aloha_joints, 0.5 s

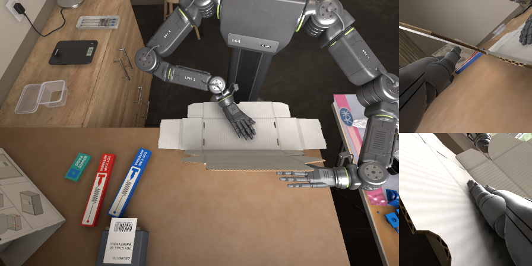R joints 56 39 -94 128 2 -47 64, 394 40 787, 26 30 -92, 59 70 39, 25, tips 46 88 62, 21 121 81, 1 129 85, -17 122 82, -33 103 72. L joints 59 53 -61 66 143 -67 -87, 571 242 870, 12 -55 -83, -19 81 -56, 22, tips 44 -89 60, 22 -119 83, 4 -128 86, -15 -122 81, -34 -104 70. Torso joints 631. Base. Camera 833 26 1560, -43 -16 -89, -30 95 -3
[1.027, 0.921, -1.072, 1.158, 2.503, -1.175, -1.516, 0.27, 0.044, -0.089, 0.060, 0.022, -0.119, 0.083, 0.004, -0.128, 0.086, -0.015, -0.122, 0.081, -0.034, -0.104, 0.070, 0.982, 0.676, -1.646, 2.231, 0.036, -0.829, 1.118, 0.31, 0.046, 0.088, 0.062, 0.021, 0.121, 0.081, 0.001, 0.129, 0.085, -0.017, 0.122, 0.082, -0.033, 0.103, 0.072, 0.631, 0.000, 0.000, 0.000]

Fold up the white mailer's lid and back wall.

[1.038, 1.130, -1.152, 1.676, 2.260, -0.963, -1.272, 0.30, 0.048, -0.087, 0.062, 0.023, -0.121, 0.080, 0.004, -0.129, 0.085, -0.015, -0.124, 0.080, -0.034, -0.104, 0.071, 1.015, 0.651, -1.671, 2.205, 0.119, -0.843, 1.092, 0.12, 0.046, 0.088, 0.062, 0.023, 0.113, 0.089, 0.005, 0.116, 0.097, -0.014, 0.114, 0.090, -0.033, 0.103, 0.071, 0.630, 0.000, 0.000, -0.001]
